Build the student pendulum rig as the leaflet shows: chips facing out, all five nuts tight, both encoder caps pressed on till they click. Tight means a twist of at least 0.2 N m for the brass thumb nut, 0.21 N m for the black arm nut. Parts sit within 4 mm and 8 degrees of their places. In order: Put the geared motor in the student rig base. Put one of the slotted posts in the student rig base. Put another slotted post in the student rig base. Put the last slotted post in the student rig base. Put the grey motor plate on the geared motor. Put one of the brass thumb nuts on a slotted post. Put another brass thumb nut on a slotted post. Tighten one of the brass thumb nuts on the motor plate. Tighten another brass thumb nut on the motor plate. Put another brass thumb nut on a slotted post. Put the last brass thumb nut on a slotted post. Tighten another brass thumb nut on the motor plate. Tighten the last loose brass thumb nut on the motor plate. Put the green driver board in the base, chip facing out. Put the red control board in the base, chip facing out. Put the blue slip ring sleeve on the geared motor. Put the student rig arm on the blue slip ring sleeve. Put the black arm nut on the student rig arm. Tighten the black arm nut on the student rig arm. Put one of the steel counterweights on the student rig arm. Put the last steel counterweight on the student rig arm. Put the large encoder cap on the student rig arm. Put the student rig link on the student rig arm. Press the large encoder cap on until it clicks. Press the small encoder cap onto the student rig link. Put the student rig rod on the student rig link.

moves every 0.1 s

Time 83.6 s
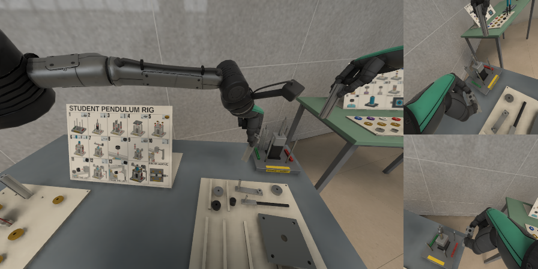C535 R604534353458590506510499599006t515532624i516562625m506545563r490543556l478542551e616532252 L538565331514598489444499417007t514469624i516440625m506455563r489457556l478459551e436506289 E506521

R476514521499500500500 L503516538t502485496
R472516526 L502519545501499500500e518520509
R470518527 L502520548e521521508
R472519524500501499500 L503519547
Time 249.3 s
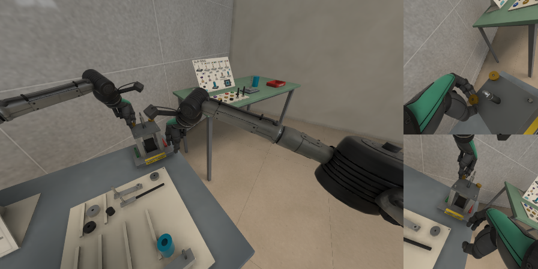C535 R472578344484598492453500588035t515522624i524572626m506571625r490540566l479539559e564545284 L421573375500600498525498403021t516471624i524435625m506435625r490460566l479461560e393527274 E506521

L500499499501516499500t500495499i500501500m500503499
L500499499501516500500t501486496i499506498m500509497r500500497l500500498
L500499500501516500500t501478492i499511497m500512496l501500497
L500499501500515500500t501476491i498512496m500513495r500500497
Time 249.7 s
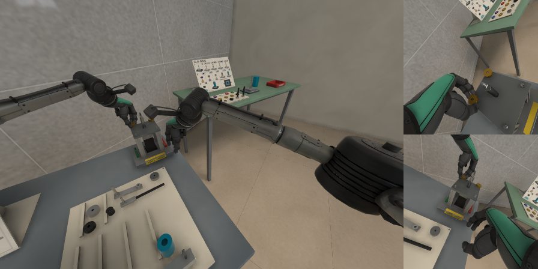C535 R472578344484598492453500588035t515522624i524572626m506571625r490540566l479539559e564545284 L421573375500600498502498400017t518469624i524436625m506437625r490460563l479461557e391529272 E506521

L501499500500515500500t500475490i498512496m499513495r500500497l501499497
L501499500500515500500t499472489i498514496m499513495
L502499500500515499500t499471488r500500497l500500498
L502499500501515499500t499472488r500500497l500500498
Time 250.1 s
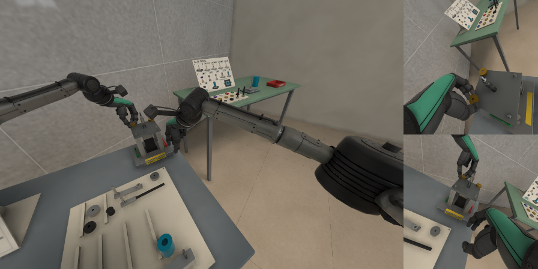C535 R472578344484598492453500588035t515522624i524572626m506571625r490540566l479539559e564545284 L421573375500600498480498402016t518468624i523436625m505439625r491460560l479460555e391530272 E506521

L503499499501514500500i498515495l500500498
L503499499500509500500t499472488r499499498l500499498
hold
hold
